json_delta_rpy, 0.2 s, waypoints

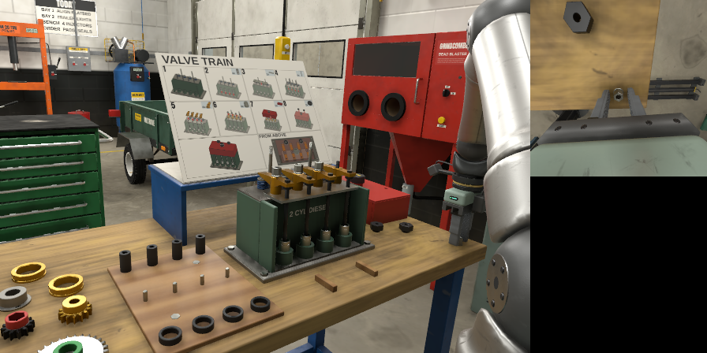R 392 -489 9, 0 0 -100, 7 -100 0, 32. Base. Camera -55 367 366, 80 -54 -26, -55 -83 4

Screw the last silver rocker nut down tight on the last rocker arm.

{"arm": {"position": {"x": 0.0, "y": 0.2, "z": 0.5}, "rotation": {"roll": -0.1, "pitch": 0.0, "yaw": 0.0}, "grip": 0.00}, "base": {"forward": -0.1, "left": -0.5, "turn_left": 0.0}}
